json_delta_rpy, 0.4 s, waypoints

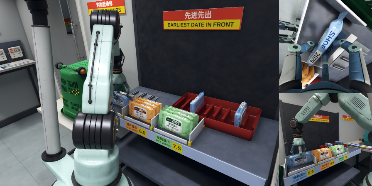R 372 345 72, -1 0 -100, 100 4 -1, 48, tips 0 -31 146, 28 16 146, -28 16 147. Base. Camera -287 -429 556, 66 62 -43, 65 -75 -8

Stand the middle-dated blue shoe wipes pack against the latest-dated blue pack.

{"arm": {"position": {"x": 16.2, "y": 0.3, "z": 29.7}, "rotation": {"roll": 0.8, "pitch": -20.1, "yaw": -1.0}, "thumb": {"thumb_x": 0.0, "thumb_y": -0.3, "thumb_z": -0.1}, "index": {"index_x": -0.7, "index_y": -0.6, "index_z": 0.7}, "middle": {"middle_x": 1.3, "middle_y": 0.0, "middle_z": 0.1}}, "base": {"forward": -0.2, "left": 0.1, "turn_left": 0.0}}
